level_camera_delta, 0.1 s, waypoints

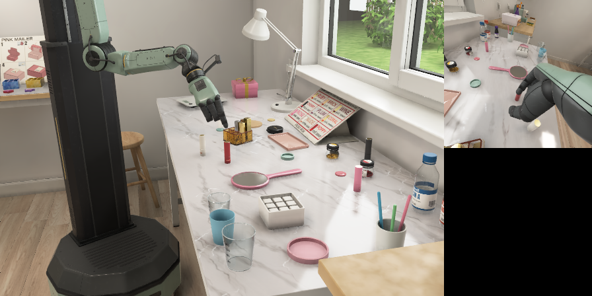R -8 427 1443, 40 92 6, 12 1 -99, 20, tips 19 29 149, 20 84 150, 8 52 89, -14 48 80. Base. Camera 553, -1 34 94, 100 3 0

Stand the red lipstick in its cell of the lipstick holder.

R475515435499500500499t500500500i500500500m500500500r500500499 B500500499
